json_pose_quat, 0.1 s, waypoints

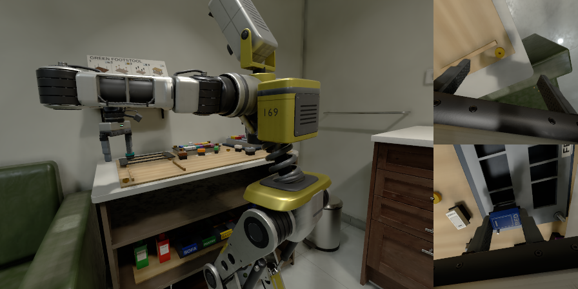R 454 -433 901, 0 0 -100, -11 -99 0, 43. L 403 364 927, 0 0 -100, -65 76 0, 110. Base. Camera -375 527 1075, 76 -62 -18, -64 -77 -4
{"right": {"position": [0.454, -0.433, 0.901], "rotation": [0.000, 0.998, -0.055, -0.001], "gripper": 0.043}, "left": {"position": [0.403, 0.364, 0.927], "rotation": [0.000, 0.347, -0.938, 0.000], "gripper": 0.110}, "base": [0.000, 0.000, 0.000]}

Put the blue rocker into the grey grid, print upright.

{"right": {"position": [0.454, -0.433, 0.879], "rotation": [0.000, 0.998, -0.055, 0.000], "gripper": 0.033}, "left": {"position": [0.404, 0.363, 0.926], "rotation": [-0.001, 0.344, -0.939, -0.002]}}
